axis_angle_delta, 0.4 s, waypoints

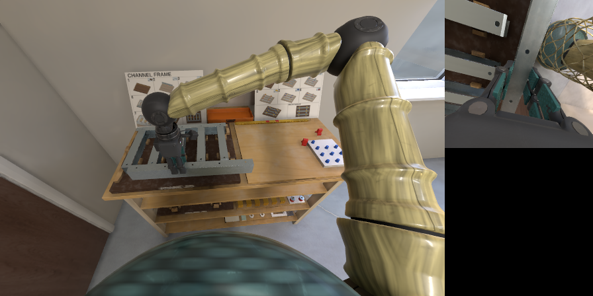R 465 160 118, -2 0 -100, -100 -9 2, 29. Base. Head 0 46. Camera 131 0 554, 70 0 -72, 0 -100 0

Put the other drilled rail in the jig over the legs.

position: -0.4 6.9 -0.3; gripper: 0.0
base: 0.0 0.0 0.0
